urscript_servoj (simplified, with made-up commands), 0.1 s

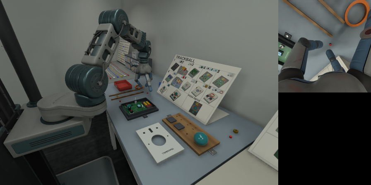R joints 35 -70 36 85 -1 59 42, 560 160 874, -1 0 -100, 99 -12 -1, 19, tips 0 -19 158, 123 0 138, 0 19 157, -124 0 138. Torso joints 551. Base. Camera 185 -572 1224, 37 81 -45, 90 -43 -2
servoj([0.6135, -1.2192, 0.6314, 1.4850, -0.0117, 1.0361, 0.7312])
rq_move(225)
set_thumb([0.000, -0.019, 0.158])
set_index([0.123, 0.000, 0.138])
set_middle([0.000, 0.019, 0.157])
set_ring([-0.124, 0.000, 0.138])
set_torso([0.551])
set_base([0.000, 0.000, 0.0000])

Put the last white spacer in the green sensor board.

servoj([0.4953, -1.1046, 0.7693, 1.2692, -0.0056, 1.1085, 0.7146])
rq_move(224)
set_thumb([0.000, -0.020, 0.158])
set_index([0.124, 0.000, 0.138])
set_base([0.000, 0.000, 0.0001])
